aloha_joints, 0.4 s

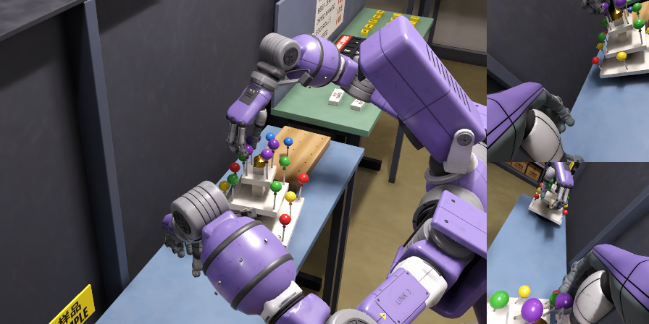R joints 134 25 -68 86 100 -79 -6, 539 23 254, 1 -1 -100, 34 94 -1, 18, tips 15 30 125, 24 63 125, 6 63 125, -10 43 55. L joints 144 81 -85 98 110 -79 -20, 489 360 216, 0 0 -100, -77 64 0, 42, tips 15 -18 124, 24 -75 126, 6 -75 126, -10 -41 66. Torso joints 298. Camera 50 1063 980, 36 -75 -55, -90 -44 2
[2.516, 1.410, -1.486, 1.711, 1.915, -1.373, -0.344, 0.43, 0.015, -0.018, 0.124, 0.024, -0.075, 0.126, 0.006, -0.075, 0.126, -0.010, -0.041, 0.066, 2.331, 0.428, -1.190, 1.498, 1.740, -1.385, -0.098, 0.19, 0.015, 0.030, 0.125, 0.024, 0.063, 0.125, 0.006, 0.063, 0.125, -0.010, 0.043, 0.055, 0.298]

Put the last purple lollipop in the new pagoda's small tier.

[2.516, 1.410, -1.486, 1.710, 1.915, -1.373, -0.345, 0.44, 0.015, -0.018, 0.124, 0.024, -0.076, 0.126, 0.006, -0.075, 0.126, -0.010, -0.041, 0.065, 2.328, 0.425, -1.196, 1.510, 1.722, -1.375, -0.091, 0.04, 0.015, 0.040, 0.122, 0.023, 0.058, 0.124, 0.006, 0.059, 0.124, -0.010, 0.042, 0.056, 0.298]
